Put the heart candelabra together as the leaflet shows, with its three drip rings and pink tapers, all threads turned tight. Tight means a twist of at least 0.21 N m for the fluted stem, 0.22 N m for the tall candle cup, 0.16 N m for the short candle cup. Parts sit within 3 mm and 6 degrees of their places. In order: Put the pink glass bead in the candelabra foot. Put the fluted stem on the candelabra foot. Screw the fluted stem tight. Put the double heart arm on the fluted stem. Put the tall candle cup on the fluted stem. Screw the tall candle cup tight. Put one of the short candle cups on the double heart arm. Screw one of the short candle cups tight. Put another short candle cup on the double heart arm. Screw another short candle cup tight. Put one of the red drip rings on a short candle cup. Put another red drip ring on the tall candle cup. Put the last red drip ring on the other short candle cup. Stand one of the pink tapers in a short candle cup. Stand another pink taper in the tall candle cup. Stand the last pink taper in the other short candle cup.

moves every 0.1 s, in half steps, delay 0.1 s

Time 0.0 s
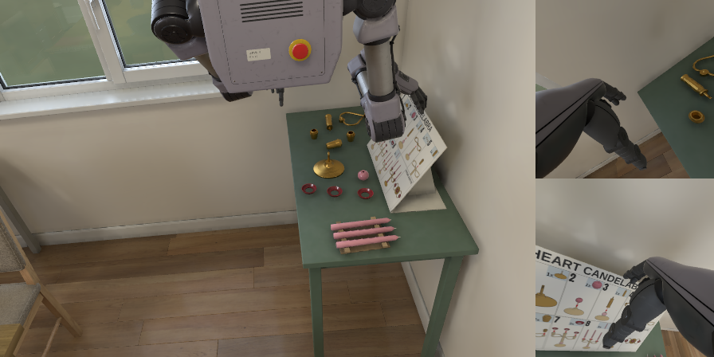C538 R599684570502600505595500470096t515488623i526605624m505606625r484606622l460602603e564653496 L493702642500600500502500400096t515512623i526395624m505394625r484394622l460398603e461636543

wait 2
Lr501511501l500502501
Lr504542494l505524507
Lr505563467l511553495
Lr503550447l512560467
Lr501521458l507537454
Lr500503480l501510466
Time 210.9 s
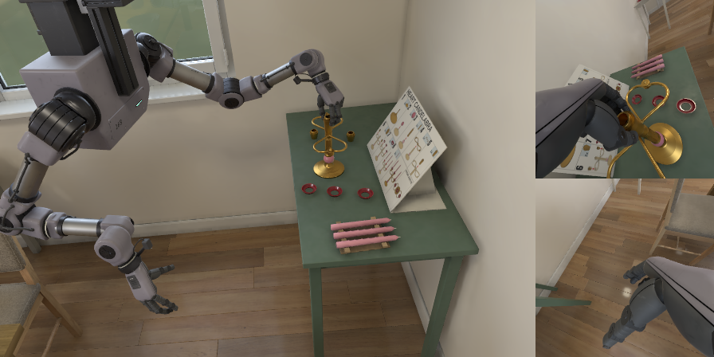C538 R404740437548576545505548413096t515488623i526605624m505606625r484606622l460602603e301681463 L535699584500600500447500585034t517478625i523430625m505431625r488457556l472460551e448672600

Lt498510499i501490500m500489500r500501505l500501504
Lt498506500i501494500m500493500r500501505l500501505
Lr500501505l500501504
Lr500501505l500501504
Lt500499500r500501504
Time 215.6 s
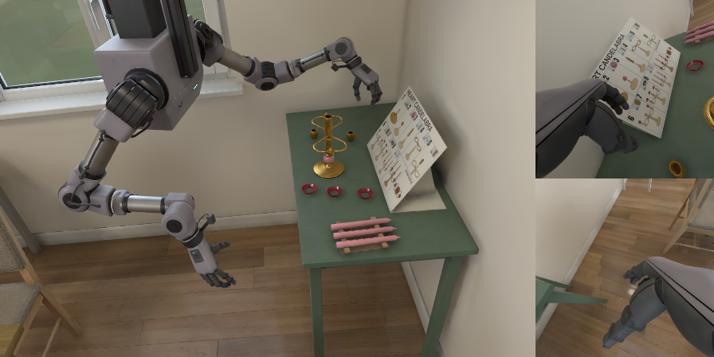C538 R444740456548576545505548413096t515488623i526605624m505606625r484606622l460602603e342681482 L577705622505600500425504566052t515486624i523420625m505420625r489460566l473462559e479674633

L472590526500482507500
L470584524501484504500
L470580524501486502500
L468576524501490502500
L470562520502492499500
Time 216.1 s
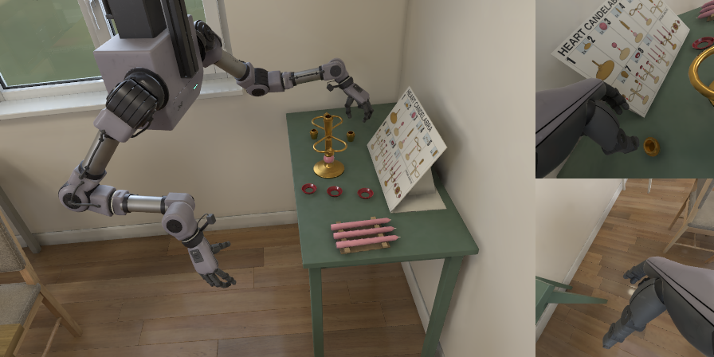C538 R445740456548576545505548413096t515488623i526605624m505606625r484606622l460602603e342681482 L570728628500600499415500552052t515486624i523420625m505420625r489460566l473462559e470680635

L477544515502494499500
L487522509
L498506504
hold
hold
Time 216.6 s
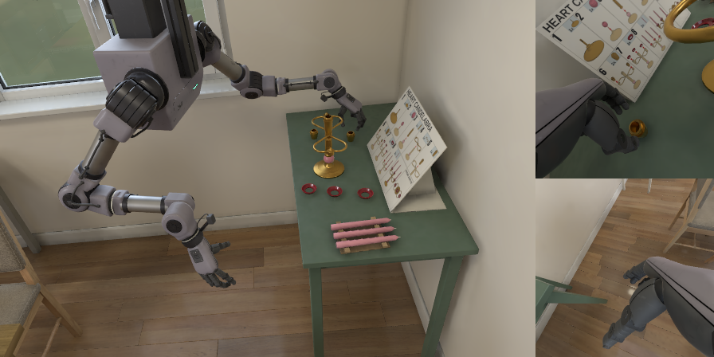C538 R445740456548576545505548413096t515488623i526605624m505606625r484606622l460602603e342681482 L565738632500600500412500548052t515486624i523420625m505420625r489460566l473462559e465682636

L499516498
L500530500
L500540500
L500540500502500499500
L500536500
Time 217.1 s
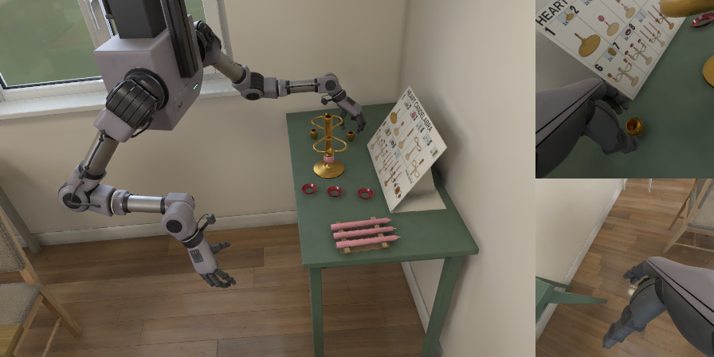C538 R445740456548576545505548413096t515488623i526605624m505606625r484606622l460602603e342681483 L565743632500600500413500549052t515486624i523420625m505420625r489460566l473462559e466683634

L499526498
L502514499
hold
hold
L498500501
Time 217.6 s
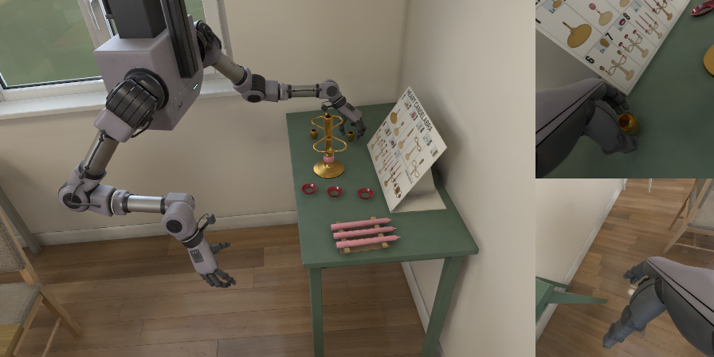C538 R445740456548576545505548413096t515488623i526605624m505606625r484606622l460602603e342681483 L565749632500600500413500548052t515486624i523420625m505420625r489460566l473462559e467684631

Lt500498500i500502500m500502500
Lt500495500i500505500m500505500
Lm500505500
Lt500496500i500505500m500505500
Lt500496500i500505500m500505500
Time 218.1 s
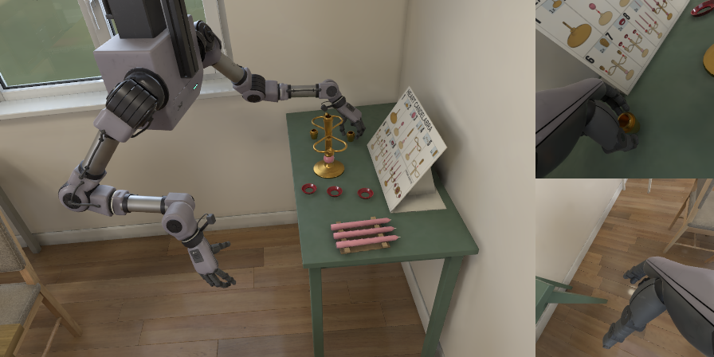C538 R445740456548576545505548413096t515488623i526605624m505606625r484606622l460602603e342681483 L565749632500600500413500548044t515483624i523424625m505424625r489460566l473462559e467684631

Li500505500m500505500
Lt500497500i500505500m500505500
Lt500496500i500505500m500505500
Li500505500m500505500
Lt500501500i500501500m500501500
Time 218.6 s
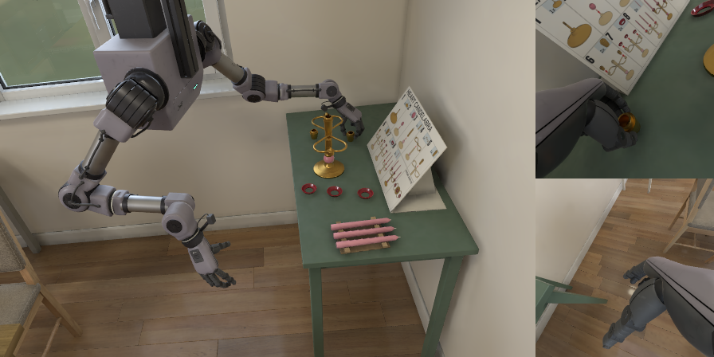C538 R445740456548576545505548413096t515488623i526605624m505606625r484606622l460602603e342681483 L565749632500600500413500548032t515478624i522431626m505432626r489460566l473462559e467684631

Lt500495499i500502499m500502499
Lt501489498i500504499m500504498r500500497l500500498
L500498500t501486497i500506498m500505497
L500484500m500505498r500500497l500500497
L502468499500498500500i499507498m500506498r500500497
L507452496499494503500l500500498
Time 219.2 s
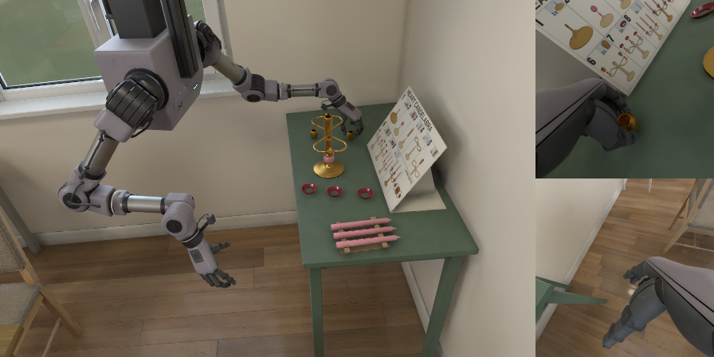C538 R445740456548576545505548413096t515488623i526605624m505606625r484606622l460602603e342681483 L565747632500600500412500548030t515477624i522432625m505433625r489460563l473462557e466684632

L513442491499488506500r500500497l500500498
L521440484497480509500
L526442478496472512500r500499497l500499498
L531444475496466512500
L531446475496466512500r500499498l500499498
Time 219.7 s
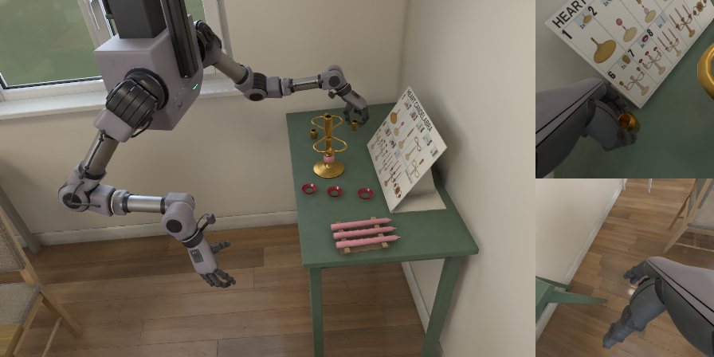C538 R445740456548576545505548413096t515488623i526605624m505606625r484606622l460602603e342681483 L569732628493600497405494532030t515477624i522432625m505433625r488459558l473461554e469683631

L532446476496466512500
L534446475497466509500r500499499l500499498
L535444470497466509500
L534442468496464512500
L534442468496464512500
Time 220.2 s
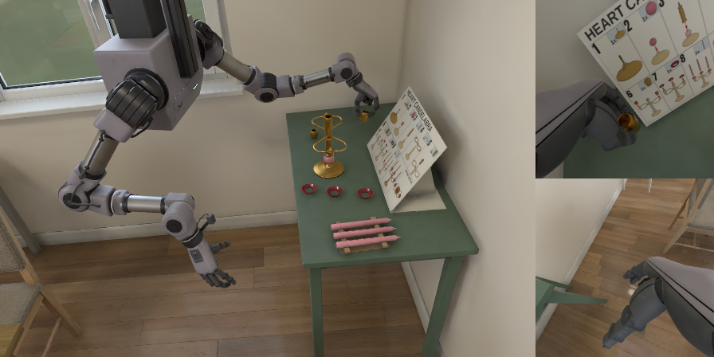C538 R444740456548576545505548413096t515488623i526605624m505606625r484606622l460602603e342681483 L578717621485598490401485501030t515477624i522432625m505433625r488458557l472460551e480680621

L535442470497466509500
L532444469498466508500
L530444469498464508500
L527448468500466507500
L525452469500466507500
